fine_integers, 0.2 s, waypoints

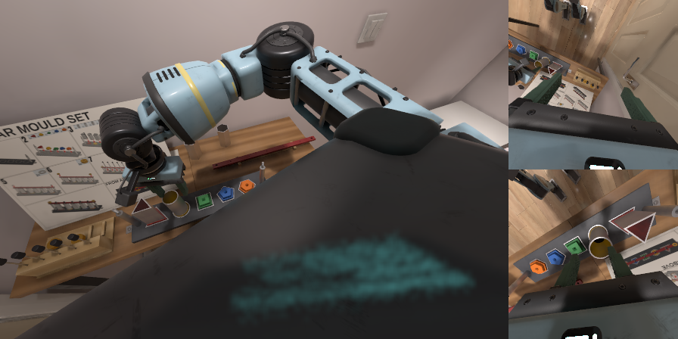R 420 11 128, 0 0 -100, 50 87 0, 53. L 297 315 458, 0 0 -100, 0 100 0, 110. Base. Head -36 55. Camera 114 -41 546, 47 -33 -82, -58 -81 0
42035,1053,12776,-8091,-30346,-17,5257,29738,31453,45807,16,-31412,-5,11000,0,0,0,-6209,9620

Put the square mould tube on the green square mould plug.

40743,-3117,14054,-8428,-30253,-16,5257,29724,31392,45815,16,-31409,-17,11000,6,3,0,-6188,9617
